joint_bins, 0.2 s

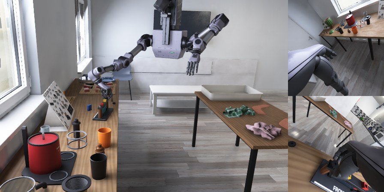R joints 52 16 34 42 -106 -119, 553 -353 122, 0 0 -100, -33 94 0, 31, tips 15 24 124, 23 70 125, 5 70 125, -11 40 66, -27 37 59. L joints -25 133 126 52 -26 88, 517 347 406, 0 0 -100, -100 0 0, 96, tips 15 12 123, 26 -105 124, 5 -106 125, -16 -106 122, -40 -102 103. Torso joints 774. Base. Camera 2310 773 743, -88 -39 -28, -41 91 3

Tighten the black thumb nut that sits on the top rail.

128 128 128 128 128 128 83 128 128 128 128 128 128 128 128 128 128 128 128 128 128 128 128 128 128 128 128 128 255 128 128 128 128 128 128 128 128 128 128 128 128 128 128 128 128 128 128 128
